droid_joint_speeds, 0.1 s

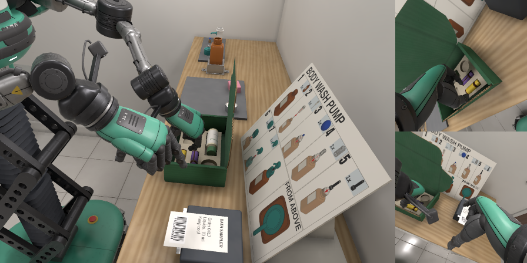R joints 40 68 -33 113 64 -65 41, 502 -267 188, -1 24 -97, 100 0 -1, 72, tips 15 -12 123, 15 105 124, 6 44 75, -10 40 66, -21 39 60. L joints 78 -5 -92 58 46 -86 59, 533 -61 63, -18 34 -92, -98 0 20, 16, tips 15 -25 125, 15 -68 125, 7 -44 66, -10 -42 59, -22 -41 54. Torso joints 334. Base. Camera 611 -642 535, -6 81 -59, 99 10 4

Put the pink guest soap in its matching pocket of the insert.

[0.00, 0.00, 0.00, 0.00, 0.01, 0.00, 0.00, 0.25, 0.000, 0.000, 0.000, 0.000, 0.000, 0.000, 0.000, 0.000, 0.000, 0.000, 0.000, 0.000, 0.000, 0.000, 0.000, 0.11, 0.70, 0.14, 0.73, 0.09, -0.08, 0.06, 0.82, 0.000, 0.000, 0.000, 0.000, 0.000, 0.000, 0.000, 0.000, 0.000, 0.000, 0.000, 0.000, 0.000, 0.000, 0.000, -0.001, 0.000, 0.000, 0.00]
